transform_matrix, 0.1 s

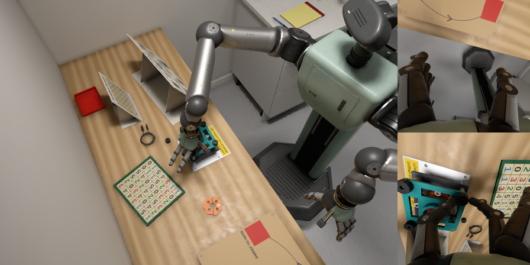R 599 -228 121, 5 1 -100, 98 19 5, 24, tips 0 -24 145, 23 103 128, 0 17 147, -23 103 129. L 440 282 276, 0 0 -100, 0 -100 0, 126, tips 0 76 145, 23 -74 147, 0 -74 147, -23 -74 147. Base. Camera 887 263 1222, -29 -43 -86, -80 60 -4
right matrix: -0.194 0.980 0.049 0.599 0.981 0.194 0.009 -0.228 0.000 0.050 -0.999 0.121; gripper: 0.024; thumb: 0.000 -0.024 0.145; index: 0.023 0.103 0.128; middle: 0.000 0.017 0.147; ring: -0.023 0.103 0.129
left matrix: 1.000 0.000 0.000 0.440 0.000 -1.000 -0.003 0.282 0.000 0.003 -1.000 0.276; gripper: 0.126; thumb: 0.000 0.076 0.145; index: 0.023 -0.074 0.147; middle: 0.000 -0.074 0.147; ring: -0.023 -0.074 0.147
base: 0.000 0.000 0.000

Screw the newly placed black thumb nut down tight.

right matrix: -0.645 0.763 0.037 0.598 0.764 0.644 0.032 -0.227 0.000 0.049 -0.999 0.123; gripper: 0.032; thumb: 0.000 -0.029 0.145; middle: 0.000 0.023 0.146; ring: -0.023 0.104 0.128
left matrix: 1.000 -0.001 0.000 0.440 -0.001 -1.000 -0.004 0.282 0.000 0.004 -1.000 0.276
